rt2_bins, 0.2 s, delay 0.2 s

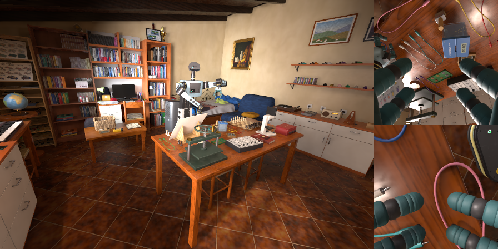R 442 -162 823, -1 0 -100, -90 44 0, 20, tips 19 -18 109, 19 18 109, -19 18 109, -19 -18 109. L 437 138 1146, 32 -30 -90, 68 73 0, 48, tips 19 32 131, 19 -32 131, -19 -32 131, -19 32 131. Base. Camera 1893 -1390 1457, -77 55 -33, 57 82 4

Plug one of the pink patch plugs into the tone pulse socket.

0 128 128 113 128 128 128 210 128 128 128 128 128 128 128 128 128 128 128 128 128 128 128 128 128 128 146 128 128 128 128 128 128 128 128 128 128 128 128 128 128 128
